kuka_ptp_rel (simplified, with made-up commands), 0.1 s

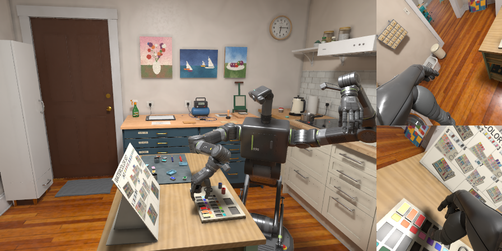R joints 97 27 -77 74 45 -100 92, 671 -220 67, 3 1 -100, 62 -78 1, 28, tips 15 17 124, 16 77 126, 6 43 73, -10 41 64, -22 40 56. L joints 139 61 -65 95 93 -115 36, 414 344 397, 0 0 -100, -100 0 0, 96, tips 15 12 123, 21 -106 124, 4 -106 125, -13 -107 122, -28 -104 102. Torso joints 166. Base. Camera 1556 90 632, -90 -38 -23, -39 92 0

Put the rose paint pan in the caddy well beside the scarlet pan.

R: PTP_REL {A1 -0.37, A2 4.92, A3 0.38, A4 4.87, A5 0.96, A6 2.16, A7 -3.36}
R: GRIP(28.3)
R: SET_index({index_x -0.9, index_y -1.3, index_z 0.0})
L: PTP_REL {A1 -0.01, A2 0.03, A3 0.00, A4 -0.08, A5 -0.03, A6 0.02, A7 -0.10}
